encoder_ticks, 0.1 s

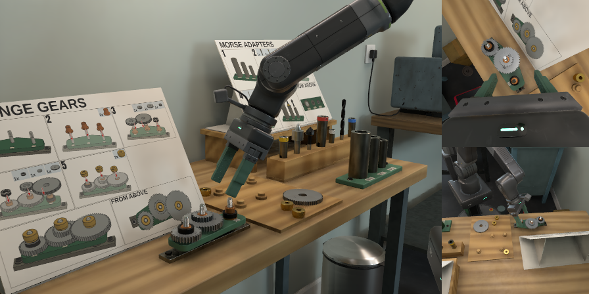R joints -15 29 93 17 31 149, 584 107 93, 40 26 -88, 55 -84 0, 81. Torso joints 390. Camera 374 917 365, 25 -94 -23, -97 -26 0
1881,2382,3110,2237,2406,3746,81,390

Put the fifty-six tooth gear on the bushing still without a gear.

1926,2348,3174,2244,2377,3744,100,391
